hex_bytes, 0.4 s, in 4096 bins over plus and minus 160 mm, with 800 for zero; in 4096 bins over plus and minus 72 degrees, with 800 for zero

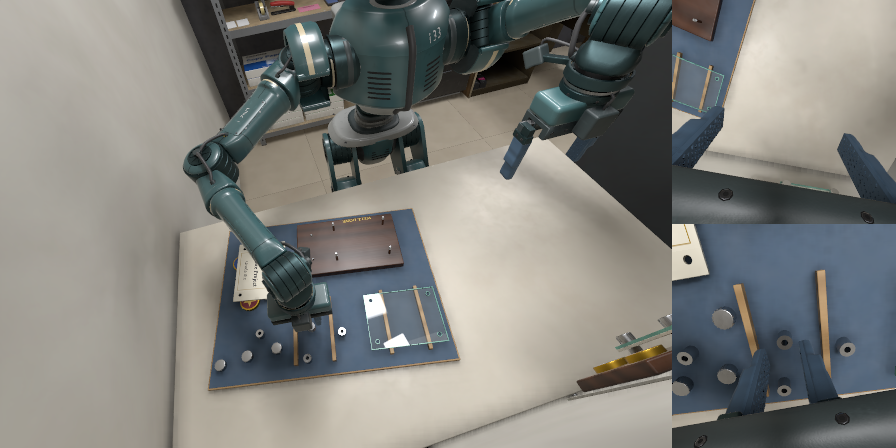R -109 625 207, 0 100 0, 99 0 17, 30. L 302 360 367, 0 100 0, 96 0 27, 110. Base. Camera 685, -7 81 59, 100 8 0

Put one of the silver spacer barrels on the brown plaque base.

8058089248058037FEBAD800800800800800800000800800800
